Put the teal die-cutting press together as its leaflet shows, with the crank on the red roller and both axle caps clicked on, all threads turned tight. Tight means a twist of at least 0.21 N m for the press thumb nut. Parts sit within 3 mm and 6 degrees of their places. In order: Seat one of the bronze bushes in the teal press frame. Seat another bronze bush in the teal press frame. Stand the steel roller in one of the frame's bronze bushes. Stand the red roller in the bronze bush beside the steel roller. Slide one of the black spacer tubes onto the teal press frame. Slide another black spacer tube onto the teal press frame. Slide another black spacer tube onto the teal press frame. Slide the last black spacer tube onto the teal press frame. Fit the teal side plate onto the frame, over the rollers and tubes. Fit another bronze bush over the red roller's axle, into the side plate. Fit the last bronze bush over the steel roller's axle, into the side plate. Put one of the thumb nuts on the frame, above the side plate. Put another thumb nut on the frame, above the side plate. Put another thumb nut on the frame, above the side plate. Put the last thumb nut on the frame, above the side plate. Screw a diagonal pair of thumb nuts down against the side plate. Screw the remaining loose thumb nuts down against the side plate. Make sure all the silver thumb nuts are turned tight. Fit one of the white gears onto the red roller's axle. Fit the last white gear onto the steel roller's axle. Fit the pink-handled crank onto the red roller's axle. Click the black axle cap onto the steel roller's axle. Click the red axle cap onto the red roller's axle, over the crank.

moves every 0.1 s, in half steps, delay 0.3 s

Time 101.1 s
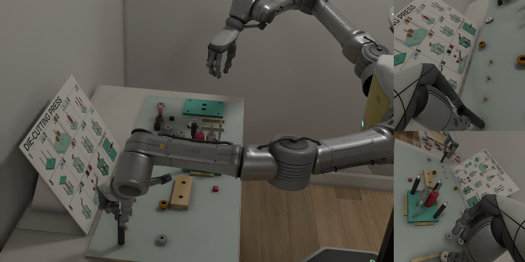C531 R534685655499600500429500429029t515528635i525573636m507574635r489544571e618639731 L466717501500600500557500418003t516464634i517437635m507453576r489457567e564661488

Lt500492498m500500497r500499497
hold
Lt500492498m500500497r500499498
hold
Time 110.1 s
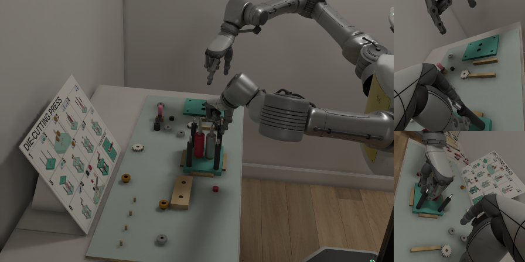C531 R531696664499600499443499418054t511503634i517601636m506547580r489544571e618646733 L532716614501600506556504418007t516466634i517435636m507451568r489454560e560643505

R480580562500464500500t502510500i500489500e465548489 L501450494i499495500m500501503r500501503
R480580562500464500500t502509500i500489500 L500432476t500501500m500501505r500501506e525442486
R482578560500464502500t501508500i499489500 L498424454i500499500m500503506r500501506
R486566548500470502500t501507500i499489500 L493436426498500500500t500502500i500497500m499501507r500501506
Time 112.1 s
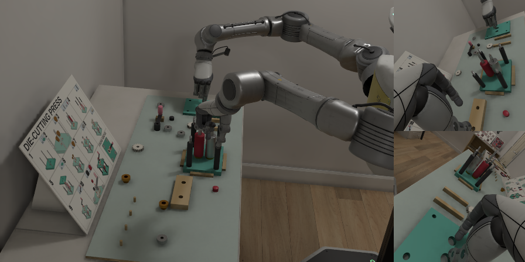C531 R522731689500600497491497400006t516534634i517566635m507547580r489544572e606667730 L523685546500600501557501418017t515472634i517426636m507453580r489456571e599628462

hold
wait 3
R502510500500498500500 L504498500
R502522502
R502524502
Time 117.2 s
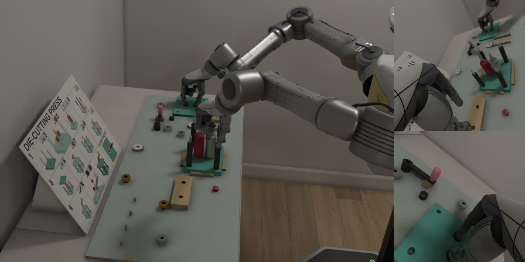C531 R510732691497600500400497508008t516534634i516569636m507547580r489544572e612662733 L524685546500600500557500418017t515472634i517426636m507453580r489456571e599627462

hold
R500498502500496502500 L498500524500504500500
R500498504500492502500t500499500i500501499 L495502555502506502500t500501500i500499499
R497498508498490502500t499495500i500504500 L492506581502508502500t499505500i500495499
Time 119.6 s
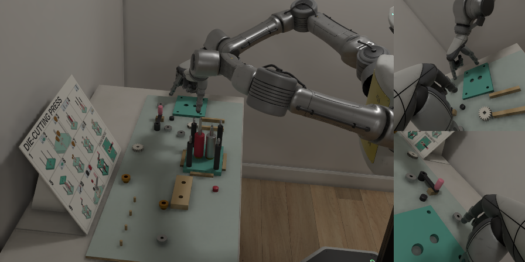C531 R504729701489599492409486462068t509494633i516609635m507547580r489544572e615658734 L512707644498599513525513404069t509507633i516391635m506453580r489456571e555645537

R497496508498486502500 L490552587504508504500
R497498508498488502500 L490552587506508503500
R497500508498488500500 L490550583506508501500
R496502504498490500500e485518491 L493542569504506502500
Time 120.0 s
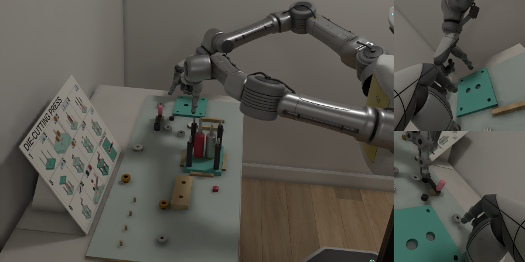C531 R502729703488599490413484453068t509494633i516609635m507547580r489544572e613661734 L510718664499599515518515403069t509507633i516391635m506453580r489456571e556660557

R500504502498492500500 L497532549502504502500
R502500500 L500516520502502504500
L504504502
hold
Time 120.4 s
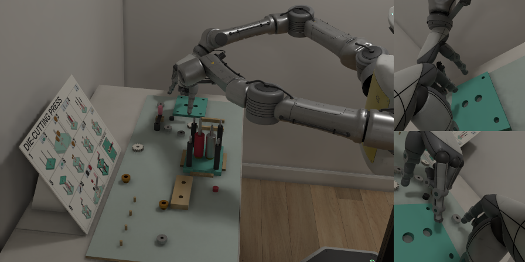C531 R501730704488598487418483446068t509494633i516609635m507547580r489544572e612664733 L507728681500598518512518402069t509507633i516391635m506453580r489456571e565674582

hold
hold
hold
L507496493
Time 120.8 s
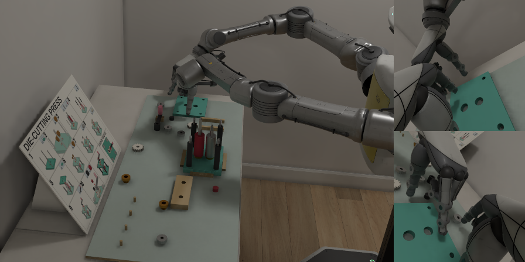C531 R501730704488598486418483445068t509494633i516609635m507547580r489544572e611664733 L507730683499598519511519402069t509507633i516391635m506453580r489456571e566674583

L509494491
hold
hold
hold
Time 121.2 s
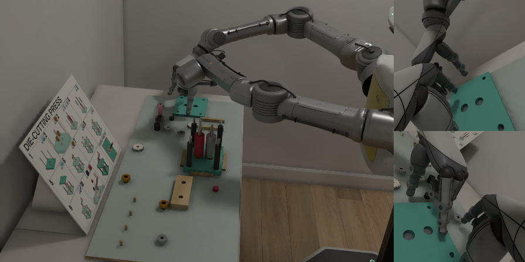C531 R501730705488598486418483445068t509494633i516609635m507547580r489544572e612664733 L507730683499598519511519402069t509507633i516391635m506453580r489456571e565674582

R502512496502500502500 L506512497
R501524492502498502500 L506526497
R503528492 L508530499
R503522492 L506522499
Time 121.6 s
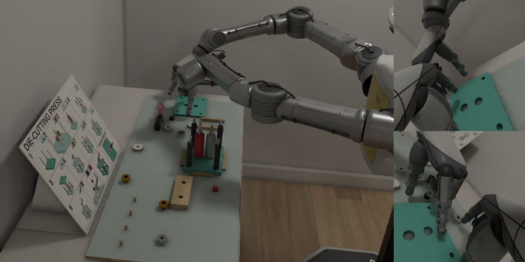C531 R501730705488598487418482445068t509494633i516609635m507547580r489544572e611665733 L507730683499598519511519402069t509507633i516391635m506453580r489456571e565675582

R503512486 L506508499
R500502480 L506508501
hold
R499498492 Lt500497501
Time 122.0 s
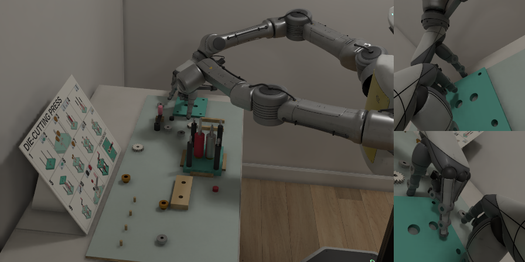C531 R501736703488598487419482444068t509494633i516609635m507547580r489544572e611667733 L508734683499598519511519402070t509508633i516391635m506453580r489456571e568677586

R501498494
Rt500503501 Lt501495502
R502496496t500504501 L506506495504500500500t501494501
R502492504500498500500t500505502 L505502493506504499500t501494501
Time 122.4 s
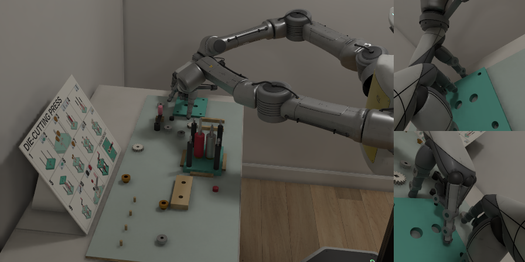C531 R501736701488598487419483444071t509491633i516609635m507547580r489544572e610667732 L508735684499598517511517402072t509510633i516391635m506453580r489456571e570677589

R503486510498494500500t501505502 L505498489508506499500t501494501
R505480510498490500500t500505501 L507492487506508499500
R504480504500490500500t500501500e489498495 L507488487504510502500t501494502
R504486500500494500500t500498499e489500495 L509488491t500498501
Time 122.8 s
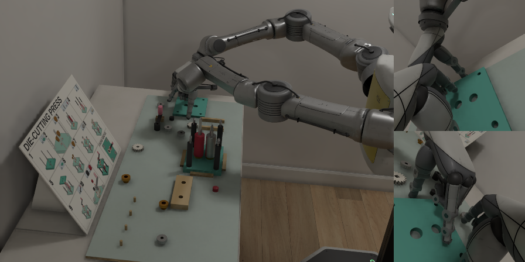C531 R501735702488598487420483443069t509493634i516609635m507547580r489544572e610668732 L508735684499598518510518402071t509509633i516391635m506453580r489456571e570677589

Re489500495 L509490491t500502500
hold
Lt499503499
hold
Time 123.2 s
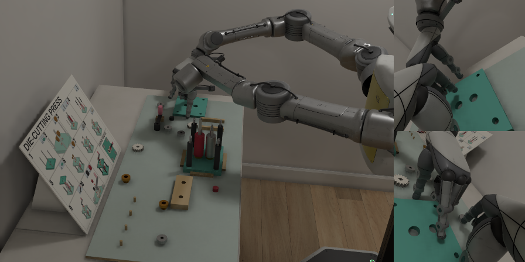C531 R501733703489598486423482438067t509495634i516609635m507547580r489544572e610667732 L508733683500598520505520402065t510503635i516391635m506453580r489456571e568677586

hold
hold
L507498491
hold
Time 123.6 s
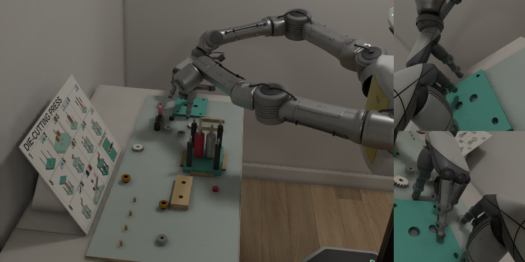C531 R501732703489598486423482438068t509494634i516609635m507547580r489544572e610666732 L508733683500598520505520402069t509507634i516391635m506453580r489456571e568677586

hold
hold
L509496493
R503496494 L507496491 B500499500
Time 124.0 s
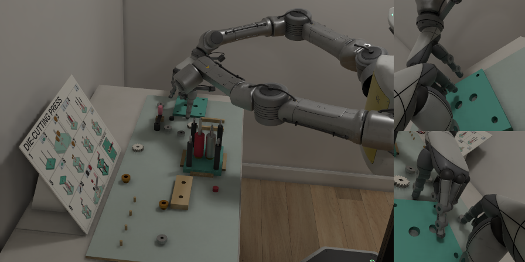C531 R501732703488598486423482438068t509494634i516609635m507547580r489544572e610666732 L508733682500598520505520402069t509507634i516391635m506453580r489456571e568678585

R501496490 L505496485 B500496500
R501498486 L506496483 B500494500
R500500484 L504498480 B500492500
R500498478 L504498476 B500490500
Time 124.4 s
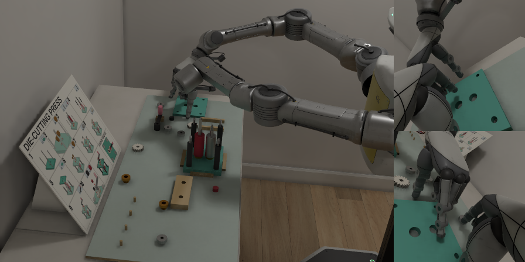C531 R501732703488598486423482438068t509494634i516609635m507547580r489544572e610666733 L508733682500598520505520402069t509507634i516391635m506453580r489456571e566678584

R499496474 L503496470 B500488500
R501496470 L503496468 B500486500
R501496468 L503496468 B500485500
R499496468 L501498468 B500484500
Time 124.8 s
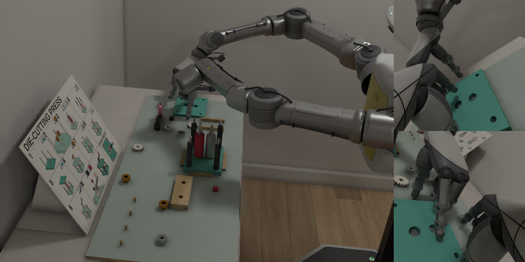C531 R501733703489598486423482438068t509494634i516609635m507547580r489544572e610666736 L508733682500598520505520402069t509507634i516391635m506453580r489456571e562678579

R499498468 L501498466 B500484500
R499498466 L501498466 B500485500
R499498468 L501496468 B500485500
R499496470 L501496470 B500486500
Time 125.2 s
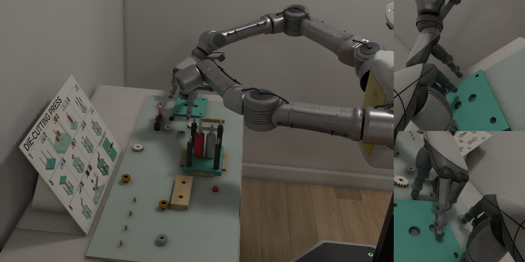C531 R501732703489598486423482438068t509494634i516609635m507547580r489544572e609665742 L508733682500598520505520402069t509507634i516391635m506453580r489456571e559678577

R501496474 L501498474 B500487500
R502498478 L502498476 B500489500
R500498480 L502496480 B500491500
R500496484 L502496484 B500494500
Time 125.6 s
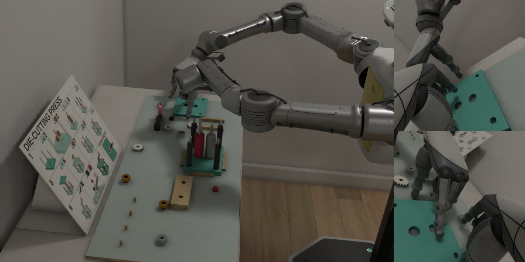C531 R501732704489598486423482439068t509494634i516609635m507547580r489544572e608664747 L508733682500598520505520402069t509507634i516391635m506453580r489456571e558678576

R501496490 B500496500
L503496494
hold
hold
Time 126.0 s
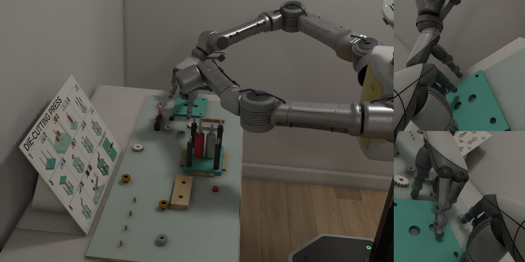C531 R501732704489598486423482438068t509494634i516609635m507547580r489544572e607664749 L509733682500598520505520402069t509507634i516391635m506453580r489456571e557678575

L502498498
hold
hold
hold
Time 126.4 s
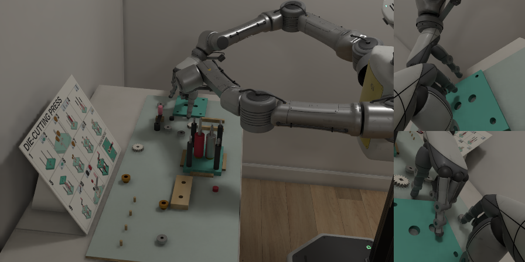C531 R501732704489598486423482438068t509494634i516609635m507547580r489544572e607664750 L508733682500598520505520402069t509507634i516391635m506453580r489456571e557678575

R503504494 L502500500498500500500
R503512492500498500500 L502504502
R503516494 L502510502
R503514494 L502512502
R501506486 L505510508t500499500
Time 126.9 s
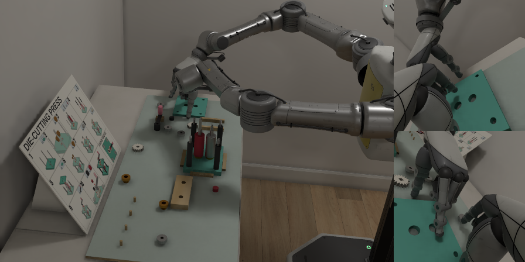C531 R502733703489598486423482438068t509494634i516609635m507547580r489544572e607665749 L508734683500598520505520402069t509507634i516391635m506453580r489456571e557678577

R500502478 L506508516500502500500
R500498476 L506508520
R500498478 L506506518t501492502
L505504512t502488503
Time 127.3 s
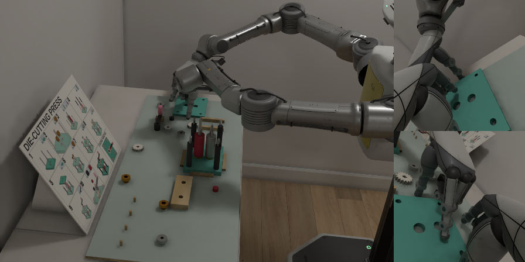C531 R502736701489598485424482438068t509493634i516609635m507547580r489544572e606666749 L508735684500598518505518402073t509511633i516391635m506453580r489456571e558679580

Rt501508502 L504502504t502485504
R503496490t501510503 L504498502t502482504
R503488492500502500500t501512503 L504492504t502481505r500500501
R503478492t502513503 L504480504t503480505
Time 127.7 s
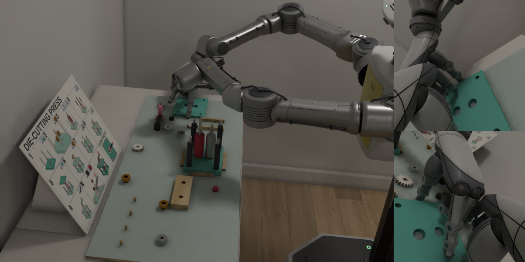C531 R501736699489598486424482437075t508487632i516609635m507547580r489544572e605666748 L509735687500599517504517402079t508516631i516391635m506453580r489456571e559679583

R503466490t502516504 L506466503t503479504
R503456490t503517504i501500500 L506458503t503478504
R503456490t503519504 L508458503t503477504r500501500
R501472490t503520505 L509470505t503476504
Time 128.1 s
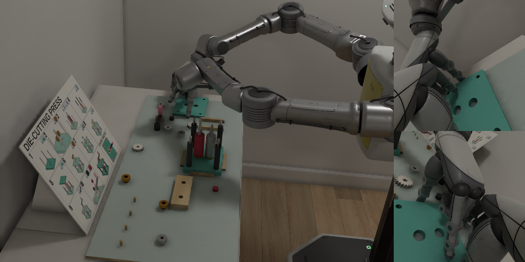C531 R501734699489598486424483437076t508486631i516609635m507547580r489544572e606664749 L508733687500598518504518402076t508514632i516391635m506453580r489456572e559678582

R501486488t503522505e491492493 Lt503476504
Rt503523505 Lt503475504
Rt503524505 Lt504474504r500499500
Rt504525505 Lt504473504
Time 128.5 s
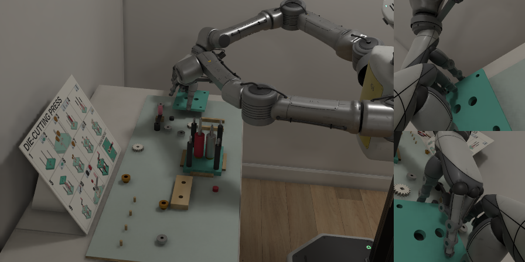C531 R501728700489598487424483437075t508486632i517609635m507547580r489544572e607661749 L508728687500598518504518402073t509511632i516391635m506453580r489457572e558676581

Rt504526504 Lt504472505
R501494486t504526504 L509490505
R502482478t504527504 L510480497e500488500
R505466465496502500500t504526504 L511466485504498502500
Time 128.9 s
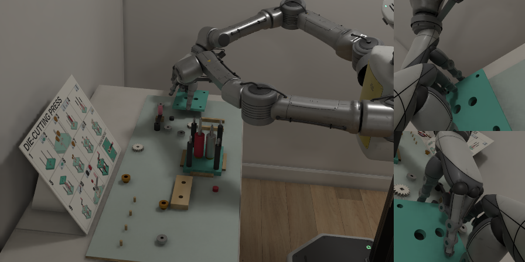C531 R501727700489598487425483437073t509488632i517609635m507547580r489544572e607661749 L508728686500598518504518402074t509512632i516391635m506453580r489456572e558676581

R507454443494502501500 L515452464
R509448425t504526503e489468487 L517446446504500500500
R512450414496502500500 L518448438504500500500t504470505
R512450412494502503500t504525503 L518450436504500500500
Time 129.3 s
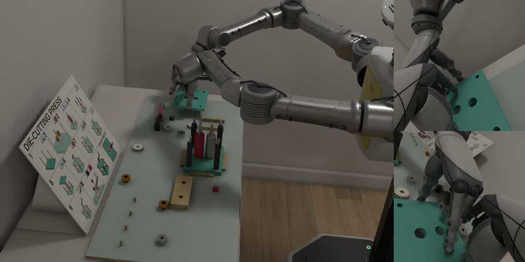C531 R502724697489598486425482436070t509492633i517609635m507547580r489544572e607659748 L508724683499598519505519402075t508513632i516391635m506453580r489456572e556671573

R510452415 L518452436504500500500
R510452415494502501500 L518452438t504469505
R512452414494502501500e478476476 L518452436504500498500t505468505e504478435
R512450412494502501500e475476474 L516450436
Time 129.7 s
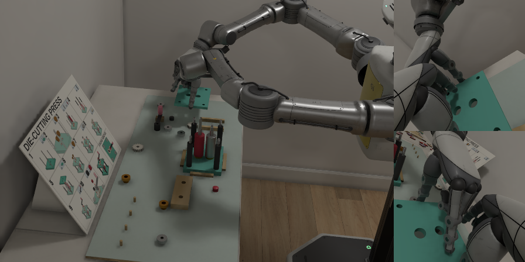C531 R504715682488598484425480436069t509493633i517609635m507547580r489544572e605653746 L511714668498598521506521402075t508513632i516391635m506453580r489456572e554665554

R512450412494502503500e475480474 L516450436504500500500
R512450412494502503500t503524503i499500500e473482472 L518450436
R514452412494502501500 L518454436504500500500t505467505
R512450414494502501500t504523503 L516452436
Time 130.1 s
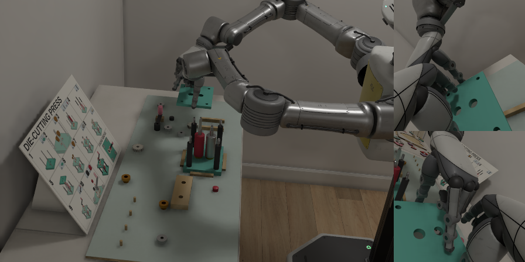C531 R505706667488598482426479436069t509492633i517609635m507547580r489544572e602648742 L513705653498598522506522403075t508513632i516391635m506453580r489456572e556659538

R512452414494502501500 L516452436504500500500
R512452414494502501500t503523503 L516452436t505466504
R514454412494502501500t503522503 L516454436504500498500
R514454412494502503500e468486461 L516456434e525490449
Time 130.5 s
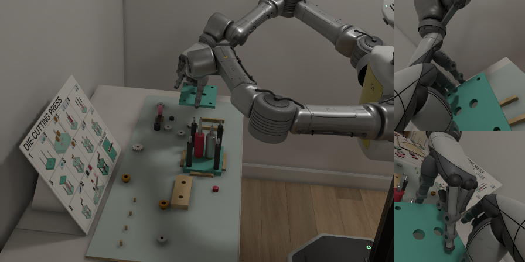C531 R507697652487597480427477436069t509492633i516609635m507547580r489544572e597644737 L515696638497597523507523403075t508513632i516391635m506453580r489456572e560656523

R515462410492502503500t503523504e468490457 L518464432504502500500e525492445
R515470408t503523504 L517472430506502499500e529500445
R515482406494504501500 L517484428t504469504e531508445
R513492406494504501500 L515494428504500500500t504471504e533508447
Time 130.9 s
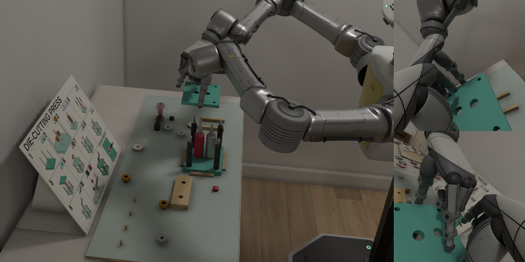C531 R509689636486596477427475436071t509490633i516609635m507547580r489544572e592641730 L517688622497597525508525403073t509511632i516391635m506453580r489456572e567653510

R515500406 L515502428504500500500
R516506414494502501500 L516508434t504472504
R512514439494502501500t504526504 L514516458504502498500
R507520467494504501500 L509520485
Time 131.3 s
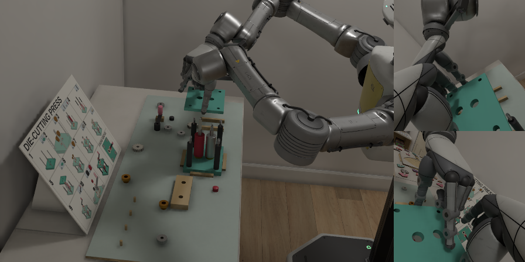C531 R511687619486596475427473437073t509488632i516609635m507547580r489544572e585642721 L519686605497596527508527404073t509511632i516391635m506453580r489456572e575654497

R505512485494504501500t504526504 L507514505t504472505
L505502512
R505494491 L507496511504500500500t504471505
hold
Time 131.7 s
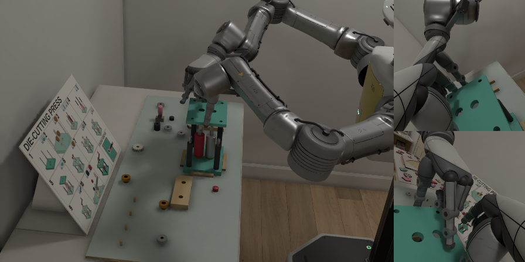C531 R513691610486596474427472437071t509490633i516609635m507547580r489544572e581647718 L520690595498596528508528404074t509512632i516391635m506453580r489456572e578657492

hold
Rt503524504 Lt504470505
Lt504469505
R504500496495506494500t503523504 L502498516499504494500
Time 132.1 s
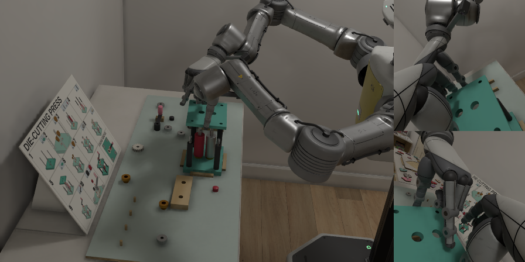C531 R513691609486595473428472437071t509491633i516609635m507547580r489544572e581647718 L521690595498596529508529405075t508513632i516391635m506453580r489456572e579657491

R502506498491510487500 L500502518497508488500t505468505
R502514498 L500510518497506490500
R502518496t504525504 L504518516
R505522491498504498500t504526504 L507524511
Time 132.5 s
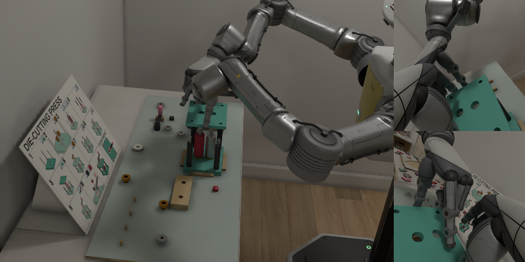C531 R513692610489595472425473439072t509490633i516609635m507547580r489544572e581648718 L520691596503596527507527404075t508513632i516391635m506453580r489456572e576658494

R505526489 L507528509t505468504
R505524489t504526504 L507526511e493512507
R503518492t504526504 L505520514
R505510491 L505510514
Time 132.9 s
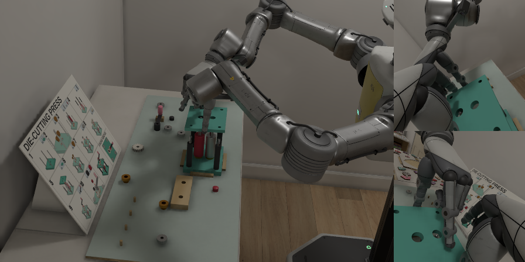C531 R513698610491595471424475440071t509490633i516609635m507547580r489544572e580652718 L520696596504597526506525403074t508512632i516391635m506453580r489456572e576661494

hold
Rt504527504
Lt504470504
hold
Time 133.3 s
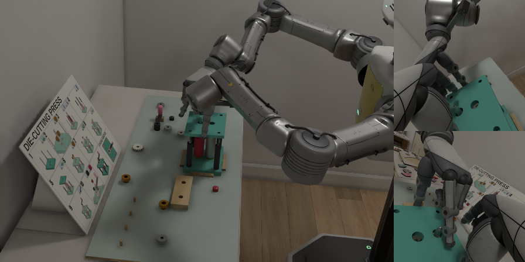C531 R513701611491595471424475440071t509490633i516609635m507547580r489544572e580655719 L520700596504597526506525403074t509512632i516391635m506453580r489456572e576661494

R505492489500504504500 L509498513506500503500t504471505
R507488489503504508500 L511498513509500507500
R507488489503504506500t504527503 L509496511509500505500t504471505
Rt504527503
L505496512
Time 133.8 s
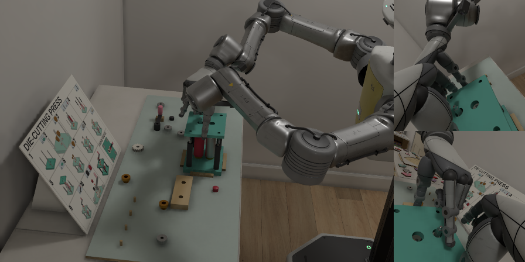C531 R513701611489596472424474440070t509491633i516609635m507547580r489544572e580655719 L520700596503596527506527404075t508513632i516391635m506453580r489456572e577662493

hold
hold
Lt505468505
R507496491 L507498513502502500500
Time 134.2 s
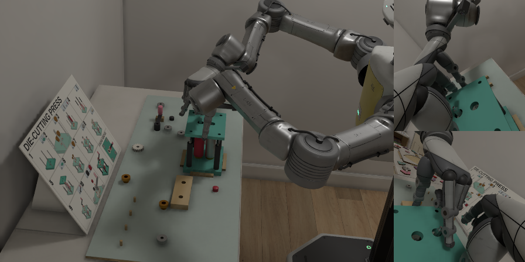C531 R513701611487596474425474440068t509493634i516609635m507547580r489544572e580654719 L520700596501596529506529404076t508514632i516391635m506453580r489456572e577662492

R508502495496506498500t504525503e495506492 L506502518502504498500t505467505
R506506495496506496500e495508494 L506506518502504498500
R505504493t504524503 L506506516502502498500
R505502489 L505506514
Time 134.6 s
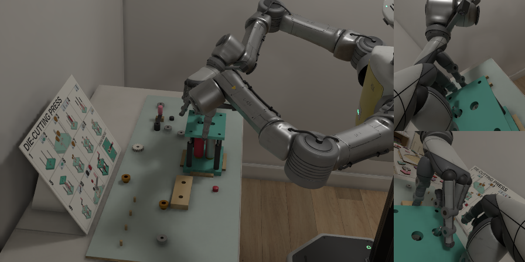C531 R513701611487596474425474440068t509493634i516609635m507547580r489544572e580654719 L521700596501596529505529404076t508514632i516391635m506453580r489456572e576663493

R505504489 L507508513
R505504489 L507506513
hold
Rt504524503 L505498514
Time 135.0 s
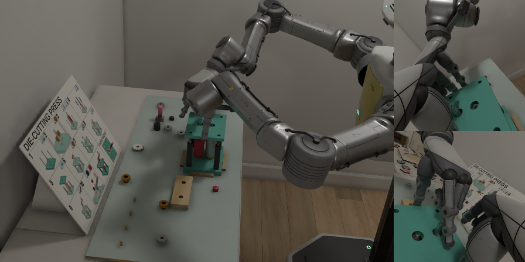C531 R513703612488596474424475441069t509492633i516609635m507547580r489544572e580655719 L520702597503596528504528404075t508513632i516391635m506453580r489456572e576664494

R505496489
hold
R503502490497504494500 L503502512501502494500t504469505
R499512488496504482500 L499508512502502484500
R497518488494504480500t503523503 L497512512502502482500
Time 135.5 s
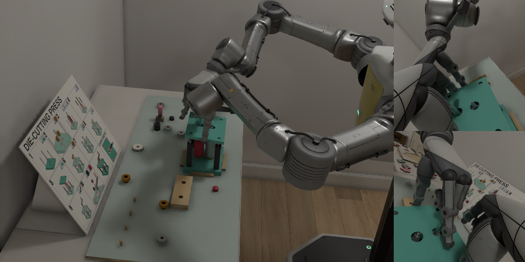C531 R513704612488596474424475441069t509493634i516609635m507547580r489544572e580656719 L520703597503596528505528404075t508513632i516391635m506453580r489456572e576664493

R499512488495504488500 L499512512501500488500
R503504492 L505508514502500496500
R505502491 L505506514
R505502489 L505506512
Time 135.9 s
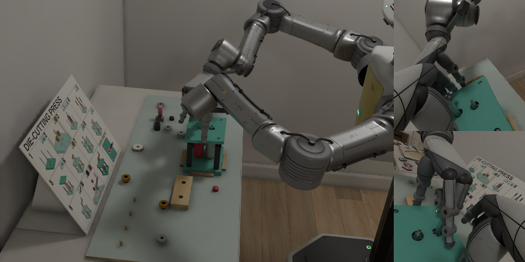C531 R513708611498596473421482441069t509492633i516609635m507547580r489544572e579655717 L520706597512595528507527404076t508514632i516391635m506453580r489456572e574666496

R503502490 L505506512
R503500490 L505504512
hold
Rt503523503 Lm500501501
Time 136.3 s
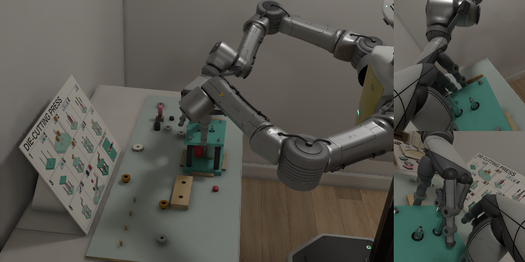C531 R513710611498596473421482441069t509492633i516609635m507547580r489544572e579656717 L520708597513595528507527404076t508514632i516391635m506453580r489456572e573667496

hold
Lt505468505
R503496494 L505498508
R504494502 L504496502
R505492512t503522503 L503494492m501500500
R506492522 L502494482e505498493
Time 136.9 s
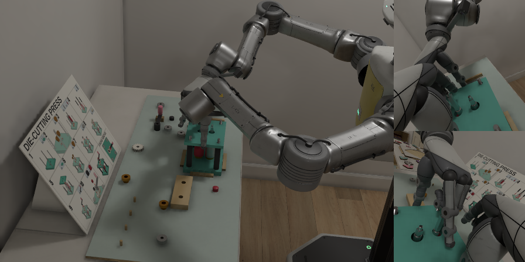C531 R513710611498596473421482441069t509492633i516609635m507547580r489544572e579656717 L520708597513595527507527404075t508513632i516391635m506454581r489456572e574668496

R506482524 L502484482m500499499
R506470518t501510501 L503468488t503483502
R503456514t500502500e508462501 L503454494t502489501
R503446512t498489499e508456497 L501446494t499507499
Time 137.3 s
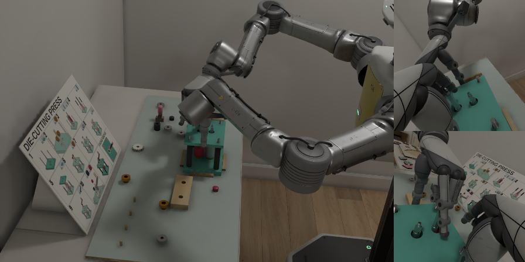C531 R513709615498596472421482442056t511506636i516609635m507547580r489544572e581655720 L519708592513595528507527404060t511498636i516391635m507453581r489456572e575667494

R503452508t497483498 L501454494t497518498
R502476504t498485497 L502476498t497519497
Lt498513498
hold
